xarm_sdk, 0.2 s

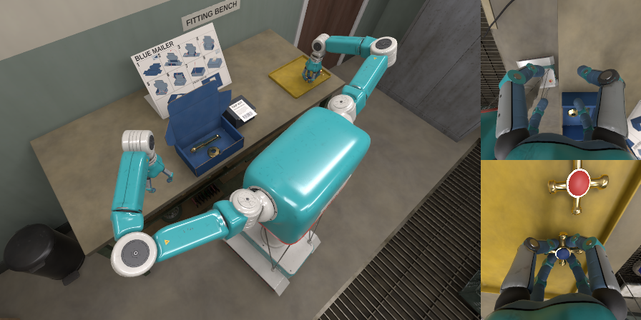R 357 -587 858, 1 1 -100, -75 66 0, 16, tips 0 -13 122, 17 0 122, 0 17 122, -13 0 122. L 361 379 1019, 1 1 -100, 80 60 1, 68, tips 0 41 123, 40 0 123, 0 -40 123, -40 0 123. Base. Camera -107 496 1820, 33 -40 -85, -73 -69 3
right.set_servo_cartesian([357.3, -587.3, 858.4, -179.8, 0.7, -131.2])
right.set_gripper_position(110)
right.move_thumb(0.0, -13.1, 121.8)
right.move_index(16.9, 0.0, 122.2)
right.move_middle(0.0, 16.7, 122.4)
right.move_ring(-12.9, 0.0, 121.6)
left.set_servo_cartesian([360.6, 378.7, 1019.1, 179.3, -0.3, 127.2])
left.set_gripper_position(459)
left.move_thumb(0.0, 40.9, 123.3)
left.move_index(40.5, 0.0, 123.2)
left.move_middle(0.0, -40.5, 122.9)
left.move_ring(-40.5, 0.0, 122.9)
base.move(0.0, 0.0, 0.0)

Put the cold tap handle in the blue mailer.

right.set_servo_cartesian([356.8, -586.3, 884.2, -179.7, 0.7, -131.1])
right.set_gripper_position(9)
right.move_thumb(0.0, -4.1, 116.8)
right.move_index(-0.1, 0.0, 113.2)
right.move_middle(0.0, -0.3, 113.4)
right.move_ring(0.0, 0.0, 114.7)
left.set_servo_cartesian([360.2, 379.1, 1019.3, 179.3, -0.3, 127.2])
left.set_gripper_position(463)
left.move_thumb(0.0, 41.1, 123.3)
left.move_index(41.1, 0.0, 123.6)
left.move_middle(0.0, -41.1, 122.9)
left.move_ring(-41.1, 0.0, 122.9)
